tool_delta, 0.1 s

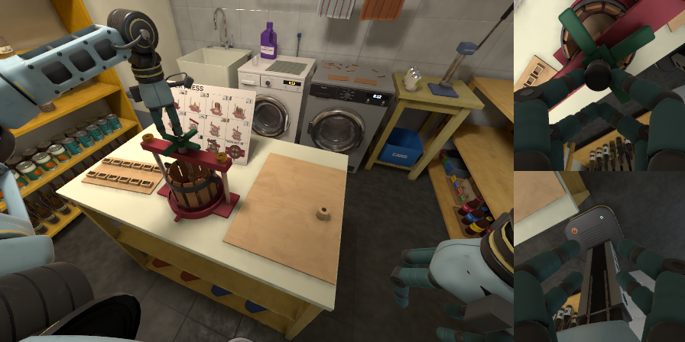R 231 315 64, 0 100 -1, 69 -1 -73, 34, tips 19 -25 131, 19 25 131, -19 25 131, -19 -26 131. L -235 296 458, 0 100 0, 48 0 -88, 18, tips 19 16 130, 19 -19 131, -19 -5 126, -19 5 126. Base. Head 21 44. Camera 1431, 0 70 71, 100 0 0

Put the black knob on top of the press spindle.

R500500500500500500501t500500500i500500499m500500500r500500500 L499499502500499500485t499473487i500542471m500526481r500474482 B500500500
